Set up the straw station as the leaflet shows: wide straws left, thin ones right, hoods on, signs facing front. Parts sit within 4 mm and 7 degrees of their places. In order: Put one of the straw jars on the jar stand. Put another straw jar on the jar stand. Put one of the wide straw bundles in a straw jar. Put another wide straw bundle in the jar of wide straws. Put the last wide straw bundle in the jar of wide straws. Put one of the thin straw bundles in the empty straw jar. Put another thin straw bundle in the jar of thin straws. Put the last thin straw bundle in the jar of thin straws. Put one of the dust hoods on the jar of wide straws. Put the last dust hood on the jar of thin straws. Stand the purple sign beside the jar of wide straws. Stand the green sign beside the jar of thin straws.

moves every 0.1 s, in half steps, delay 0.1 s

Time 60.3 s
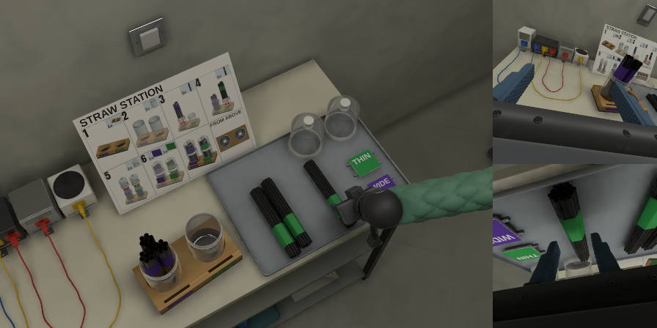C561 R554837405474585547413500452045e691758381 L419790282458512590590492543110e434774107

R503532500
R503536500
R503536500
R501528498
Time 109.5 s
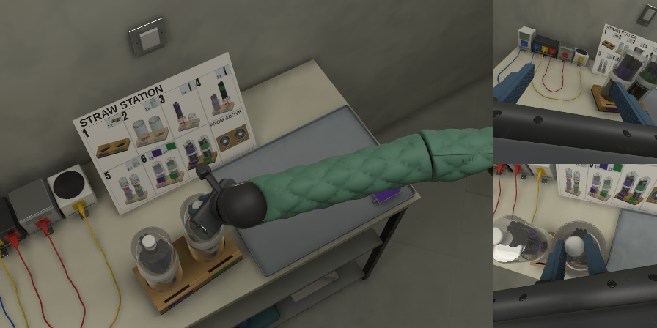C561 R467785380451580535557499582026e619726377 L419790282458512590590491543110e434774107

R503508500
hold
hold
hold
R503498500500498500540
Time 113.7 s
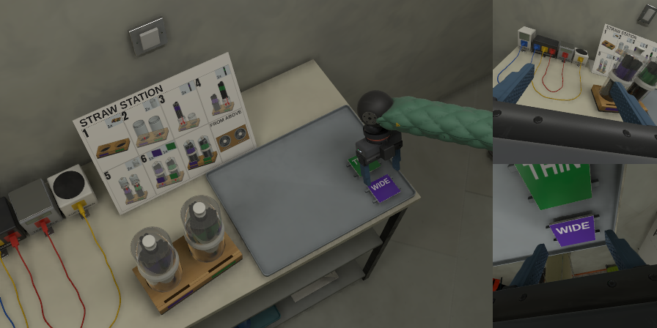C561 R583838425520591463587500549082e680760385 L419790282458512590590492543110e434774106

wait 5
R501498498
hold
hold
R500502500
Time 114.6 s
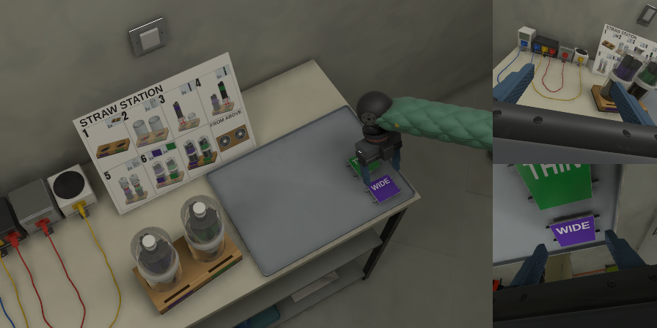C561 R583838425521591463587499549082e679760386 L419790282458512590590492543110e434774107

R500510503
R499520504
R499528504
R500530503
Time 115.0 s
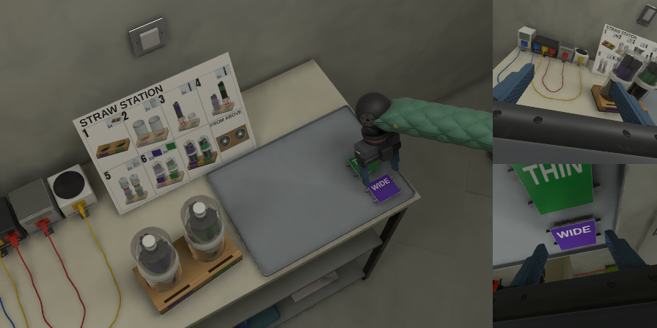C561 R582841426521591463587499549082e678761386 L419790282458512590590492543110e434774107

R502530501
R503522500
R501510498
R501502498
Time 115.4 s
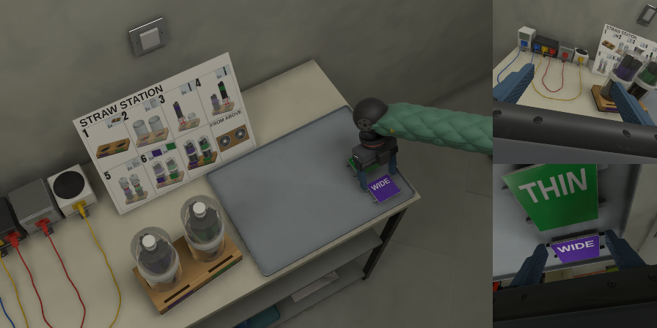C561 R582847426521591463587499549082e677763387 L419790282458512590590492543110e434774107

hold
hold
R503498500500500500474
hold
hold
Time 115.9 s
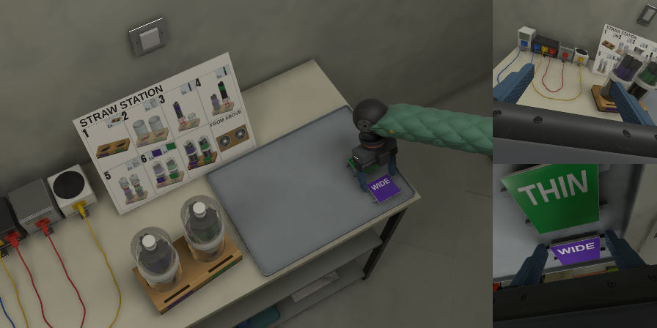C561 R582848426521591463587499549076e677764387 L419790282458512590590492543110e434774106

R501498498
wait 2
R501492498
R501482498
R495470493502500501500
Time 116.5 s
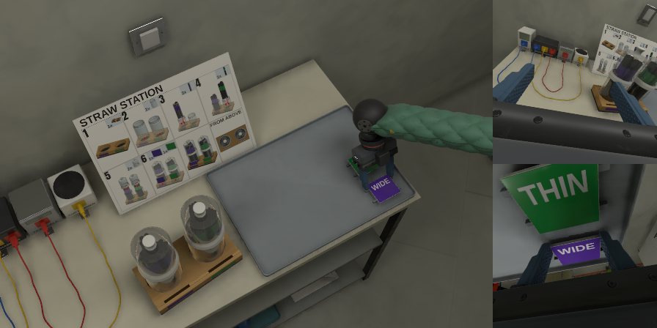C561 R582847426521591463587499549069e678763387 L419790282458512590590492543110e434774107

R481460482505500504500
R461458466509500507500e488476498
R438464446513500510500e483472499
R420474431517498514500
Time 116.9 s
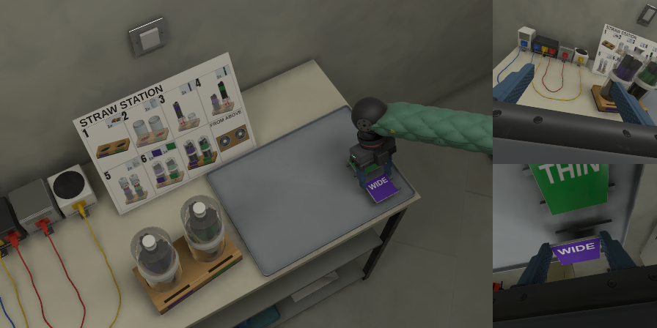C561 R577841422519592467587500549069e678760386 L419790282458512590590492543110e434774106

R407482421522498515500
R401486416522498515500
R401486416520500516500e447474506
R403486417520500516500
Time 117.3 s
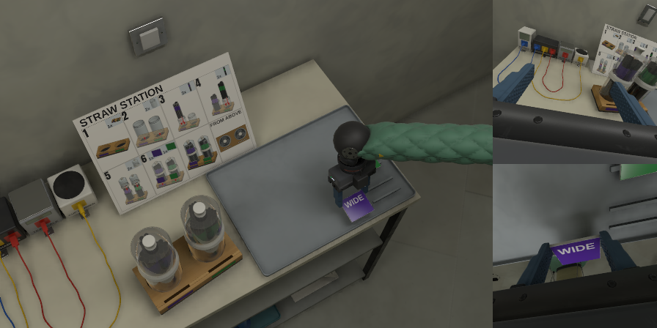C561 R558837407510598481587501550069e673756387 L419790282458512590590492543110e434774107

R401484416522498517500
R399484414522498517500e427474505
R404486418520498516500e419470502
R402486417523498516500e410468500
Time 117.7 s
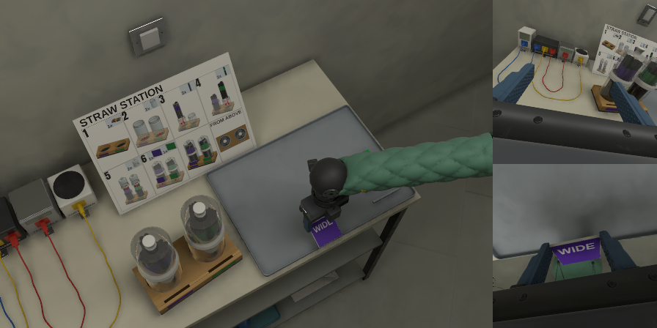C561 R537834389499600497586503551069e661749387 L419790282458512590590491543110e434774107

R401484416523498516500e403468497
R402482417522498517500e399464491
R401482416522498517500
R402484421525498517500
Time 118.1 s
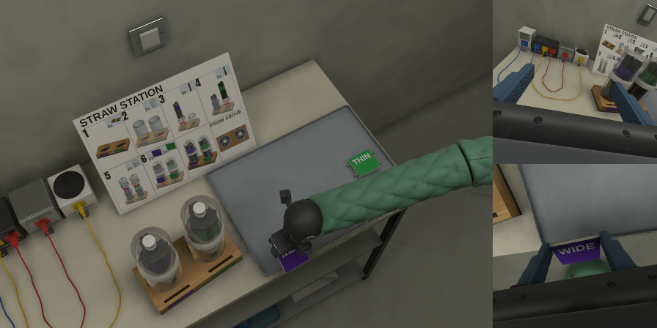C561 R516832372488598513585504553069e642741386 L419791282458512590590491543110e434774107

R394486428531498519500
R385486442537498524500e365468467
R381486456543498529500e362472459
R374486466551498533500e354484452
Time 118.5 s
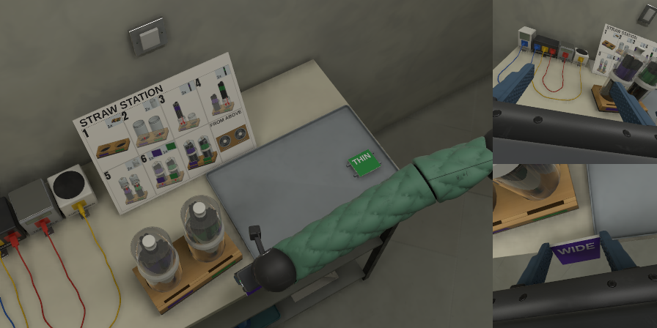C561 R489829356472589537584504555069e610732379 L419791282458512590590491543110e434774107

R372486472557496535500e347498445
R376484475555496534500e353508441
R387484479549498532500e364514440
R413486481541500525500
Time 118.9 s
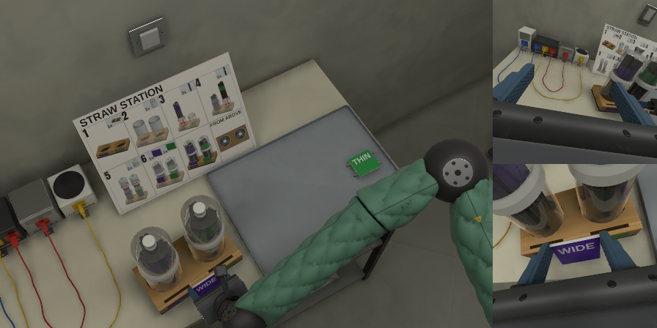C561 R462827350454561565582501558069e581731367 L419791282458512590590491543110e434774107

R443488488529500518500
R470490496517500511500
hold
hold
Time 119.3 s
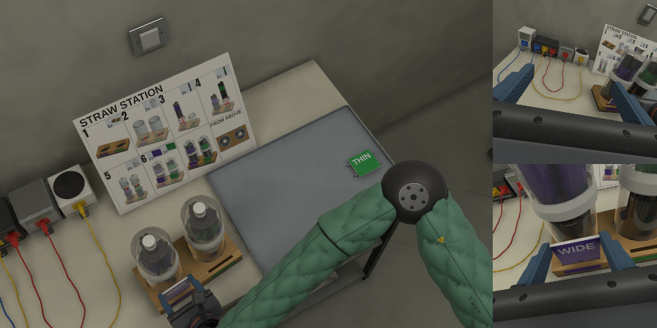C561 R451825348448542574582500558069e571733362 L419791282458512590590492543110e434775107

hold
hold
R501498498
R503500500
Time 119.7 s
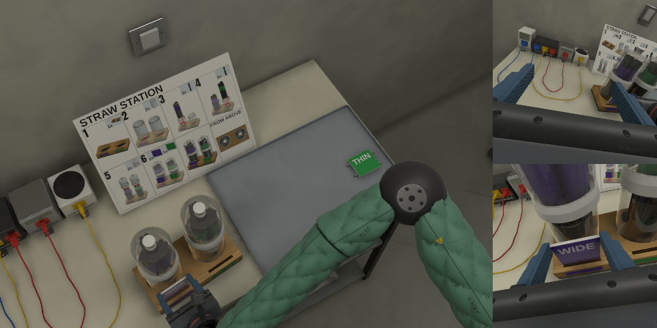C561 R451825348448542574582500558069e571733362 L419790282458512590590492543110e434774107

R502504501
R503506502
R503508500
R503508500
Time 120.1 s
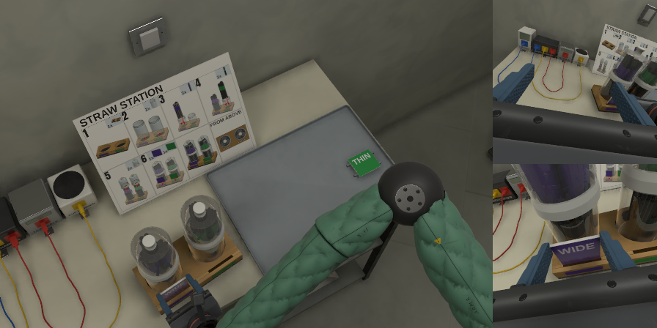C561 R451826348448542574582500558069e571734362 L419791282458512590590492543110e434774107

R503510500
R503510500e485510496
R503508500
R503506500
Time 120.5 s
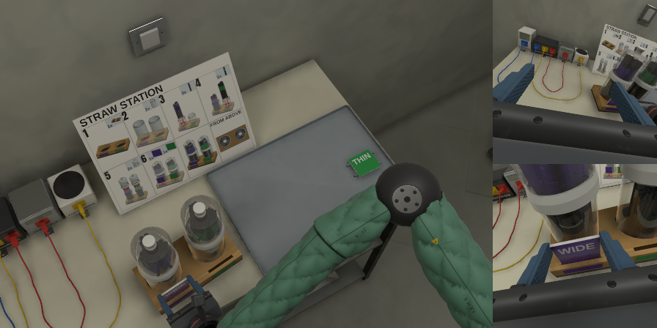C561 R451829348448542574582500558069e569735362 L419790282458512590590492543110e434774107

R503508500
R503508500
R503508500
R503508500
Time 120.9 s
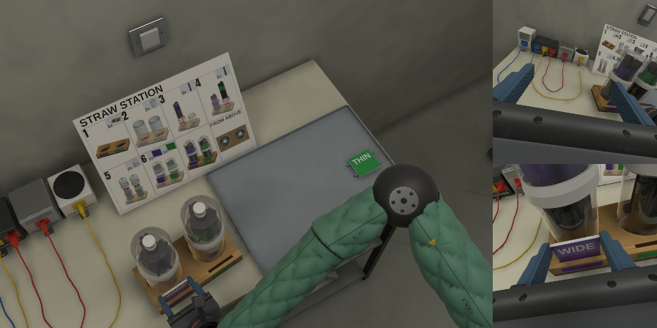C561 R451831348448542574582500558069e569737362 L419791282458512590590492543110e434774107

R503508500
R503508500
R503506500
R501504498
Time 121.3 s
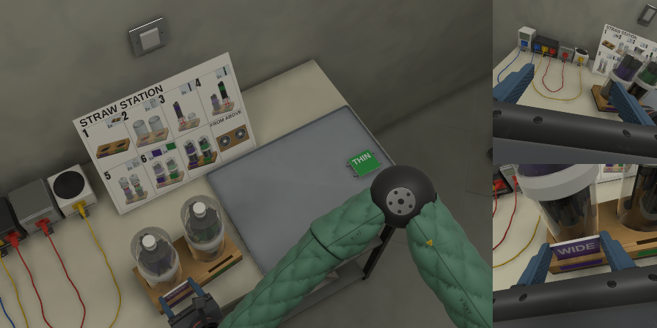C561 R451834348448542574582500558069e568739363 L419791282458512590590492543110e434774107

R501502498
R503496500
R503496500
hold
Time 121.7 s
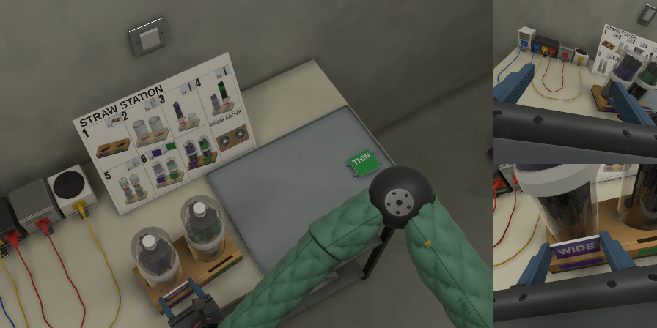C561 R451834348448542574582500558069e568739363 L419791282458512590590492543110e434774107

hold
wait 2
R503496500500500500513
hold
hold
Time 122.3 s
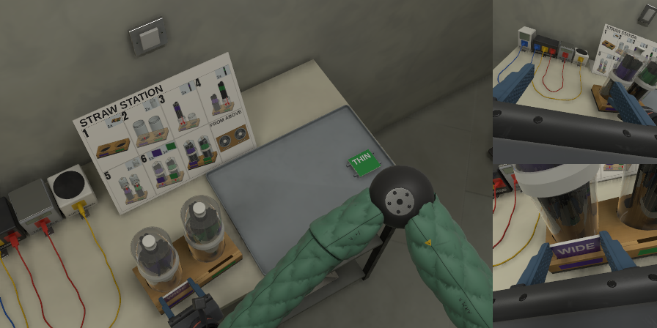C561 R451834348448542574582500558069e568739363 L419791282458512590590492543110e434774107

hold
hold
R505494494
R510490487
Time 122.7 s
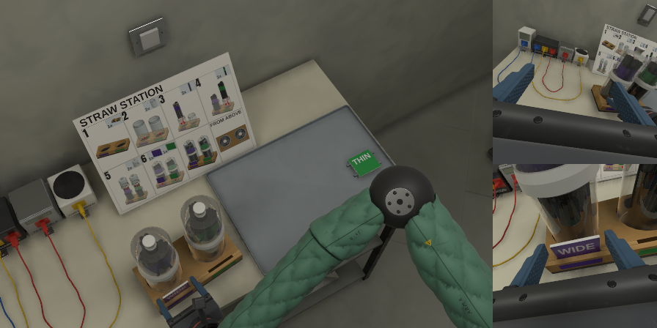C561 R451834348448542574582500558082e568739363 L419791282458512590590492543110e434774107

R521486481
R532482477498500499500
R547482489494500495500e527486511
R561486510486500492500e551484526
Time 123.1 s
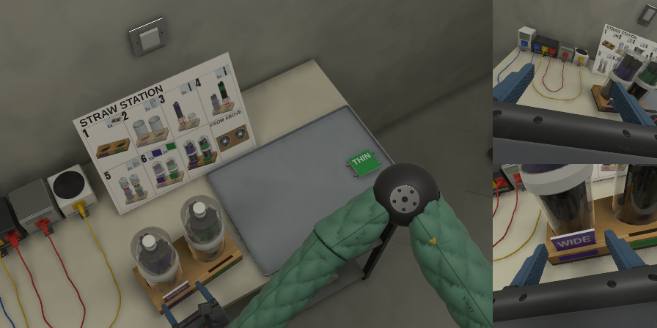C561 R456832344448544574582500558082e570737363 L419791282458512590590492543110e434774107

R576494543479500488500e583488543
R587502567472502483500e607494555
R592508584468502482500e622500556
R594508588468502482500e625502551
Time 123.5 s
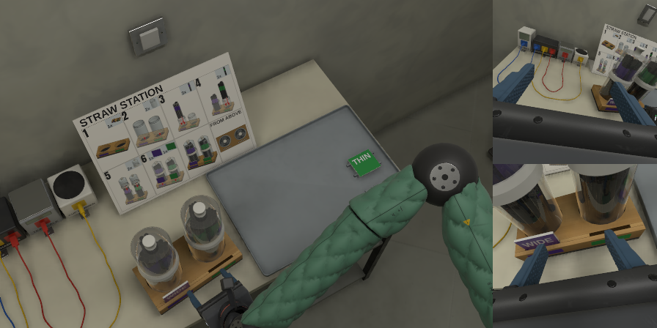C561 R472832354454560565582501557082e587733371 L419790282458512590590492543110e434774107

R593508585469500481500e622506543
R595508586468500479500e618508535
R593508585468502479500e611510527
R595506586468502479500e605514522
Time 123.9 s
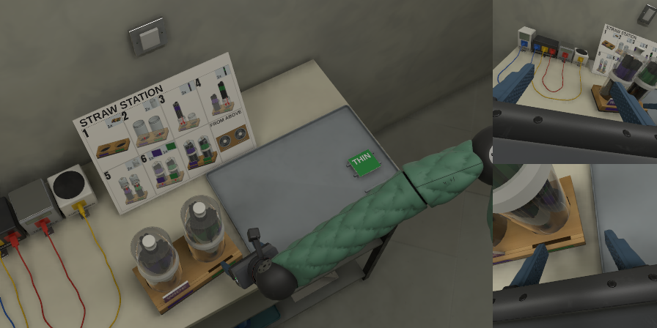C561 R491834372463579549582503557082e615733380 L419790282458512590590492543110e434774107

R595506586469502481500e597520519
R597506587469502481500e592526517
R597506587468502479500e583534515
R595504583468502479500e570536512
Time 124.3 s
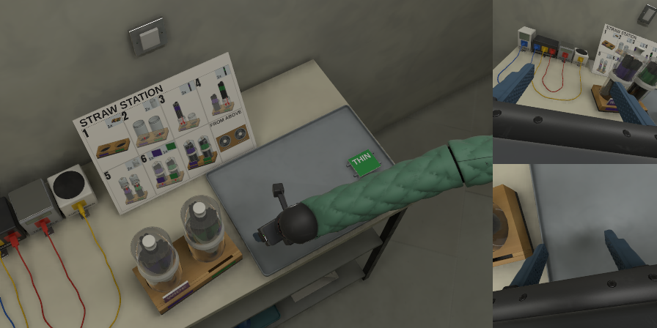C561 R511836390476592530584504555082e639736384 L419790282458512590590492543110e434774107

R593504582469502481500e560538512
R593504582471502479500e548538510
R596504585469502478500e538538510
R595502583469502478500e527536508
